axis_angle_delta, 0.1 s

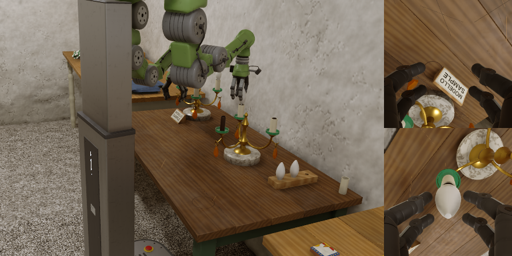R 548 25 259, 0 0 -100, -84 -55 0, 42, tips 18 -29 146, 18 29 147, -18 29 146, -18 -29 147. L 440 408 160, 0 0 -100, -55 83 0, 63, tips 19 40 147, 18 -39 146, -18 -40 147, -18 40 146. Base. Camera -631 -1264 722, 55 76 -34, 82 -57 5

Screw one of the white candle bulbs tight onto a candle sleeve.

right position: -0.7 -0.6 0.0; rotation: 0.00 0.00 1.00 28.0; gripper: 4.2; thumb: 0.0 0.0 0.0; index: 0.0 0.0 0.0; middle: 0.0 0.0 0.0; ring: 0.0 0.0 0.0
left position: 0.0 0.0 0.0; gripper: 6.4; thumb: 0.0 -0.1 0.0; index: 0.0 0.0 0.0; middle: 0.0 0.0 0.0; ring: 0.0 0.0 0.0
base: 0.0 0.0 0.0
